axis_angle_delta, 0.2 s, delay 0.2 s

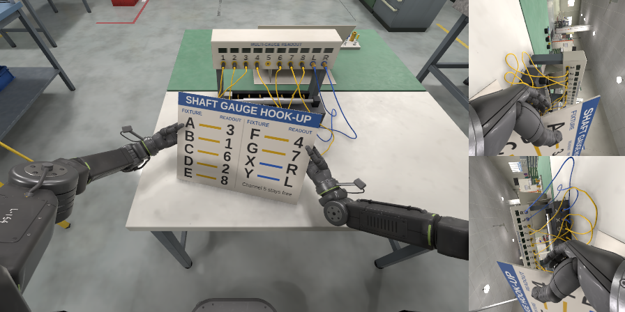R 542 -215 177, 52 59 62, 84 -21 -51, 44, tips 13 11 104, 18 68 105, 3 68 105, -10 68 102, -23 70 92. L 635 157 176, 8 -87 48, -84 20 51, 44, tips 13 -11 105, 18 -68 105, 3 -67 105, -11 -68 102, -23 -70 92. Base. Head 0 53. Camera 129 0 672, 60 0 -80, 0 -100 0

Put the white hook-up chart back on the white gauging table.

right position: -1.4 -1.7 -1.8; gripper: 4.5; thumb: 0.0 -0.1 0.0; index: 0.0 -0.1 0.0; middle: 0.0 -0.1 0.0; ring: 0.0 0.0 0.0; little: 0.0 0.0 0.0
left position: -0.2 2.4 -1.5; gripper: 4.5; thumb: 0.0 0.0 0.0; index: 0.0 0.0 0.0; middle: 0.0 0.1 0.0; ring: 0.0 0.0 0.0; little: -0.1 0.0 0.0
base: 0.0 0.0 0.0
